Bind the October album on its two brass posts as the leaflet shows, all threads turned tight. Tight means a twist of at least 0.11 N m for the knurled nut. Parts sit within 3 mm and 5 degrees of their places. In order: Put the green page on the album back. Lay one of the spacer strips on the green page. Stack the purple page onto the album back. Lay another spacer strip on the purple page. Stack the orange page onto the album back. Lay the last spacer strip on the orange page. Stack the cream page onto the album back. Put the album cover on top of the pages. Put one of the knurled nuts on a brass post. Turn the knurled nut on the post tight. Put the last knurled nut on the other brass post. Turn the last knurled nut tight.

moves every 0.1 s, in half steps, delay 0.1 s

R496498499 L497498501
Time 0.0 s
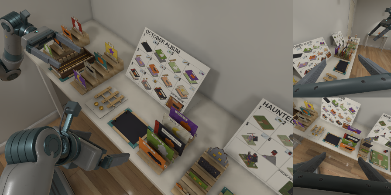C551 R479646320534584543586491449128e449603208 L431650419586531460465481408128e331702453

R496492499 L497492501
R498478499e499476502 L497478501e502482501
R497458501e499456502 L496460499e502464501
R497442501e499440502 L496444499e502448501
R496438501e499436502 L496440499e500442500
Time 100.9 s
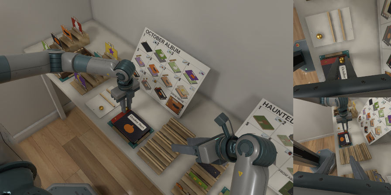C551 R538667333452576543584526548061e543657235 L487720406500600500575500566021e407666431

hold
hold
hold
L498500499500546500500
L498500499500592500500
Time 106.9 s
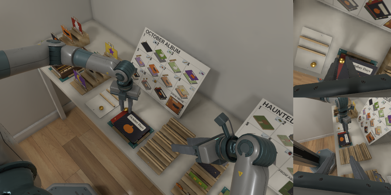C551 R538667333452576543584526548061e543657235 L487721406500600500598500482029e406659436

L498498499500354500500
L496498499500392500500
L496498501499436502500
hold
hold
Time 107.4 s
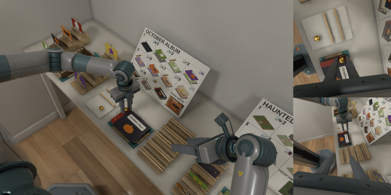C551 R538667333452576543584526548061e543656235 L487721406500600500581500559029e406665432

L498498499
hold
L498498499501508498486
L498498499501546498500
L497498501501592498500
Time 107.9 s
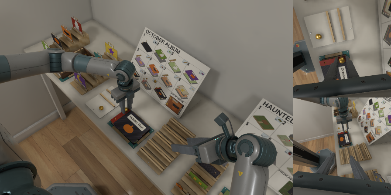C551 R538667333452576543584526548061e543656235 L487721406500600500576500565021e406665432

L497498501500628500500
L497498501500644500500
L498498499500650500500
L498498499501652498500
L498498499501654498500
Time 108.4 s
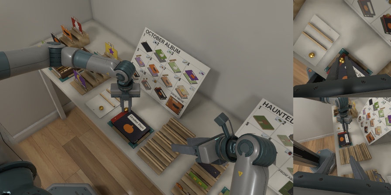C551 R538667333452576543584526548061e543656235 L487721406500600500600500494021e407659435

L498498499501656498500
L498498499501656498500
L498498499501656498500
L498498499500654500500
L498498499500650500500
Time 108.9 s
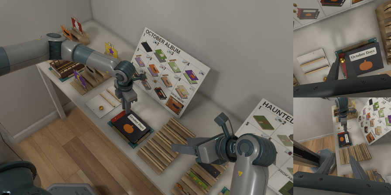C551 R538667334452576543584526548061e543656235 L486721406500600500546500411021e408651439

L498498499500624500500
L498498499500594500500
L498498499500570500500
L498498499498558499500
L498498499498554499500
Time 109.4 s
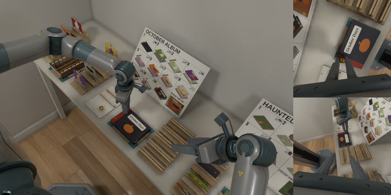C551 R538667334452576543584526548061e543656235 L487721406500600500468500405021e409646440

L498498499500556500500
L498498499500582500500
L498498499500606500500
L498498499500604500500
L498498499500586500500
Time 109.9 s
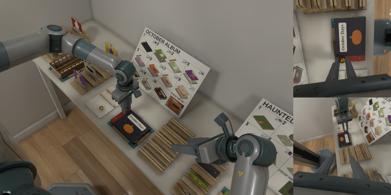C551 R538667333452576543584526548061e543656235 L487721406500600500429500430021e410643441

L498498499500568500500
L498498499500558500500
L498498499500554500500
L498498499500556500500
L498498499500582500500
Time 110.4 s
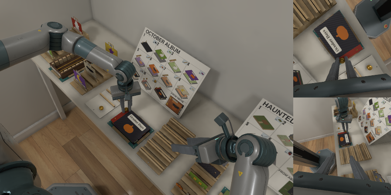C551 R538667334452576543584526548061e543656235 L487721406500600500404500473021e411640441

L498498499500610500500
L498498499500636500500
L498498499500648500500
L498498499500652500500
L498498499500654500500
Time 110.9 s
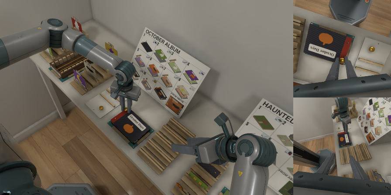C551 R538667334452576543584526548061e543656235 L487721406500600500410500543021e412636442

L498498499500654500500
L498498499500648500500
L498498499500608500500
L498498499500564500500
hold
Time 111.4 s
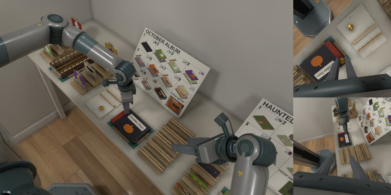C551 R538667334452576543584526548061e543656235 L487721406500600500485500599021e413632442

hold
hold
hold
L498498499500454500510
L498498499500408500508e501508498
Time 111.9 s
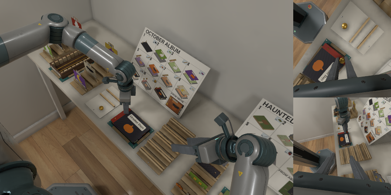C551 R538667334452576543584526548061e543656235 L487721406500600500497500600021e413632442

L498498499500370500500
L496500499500354500500
L496498501500348500500
L496498501500346500500
L497498501501346498500
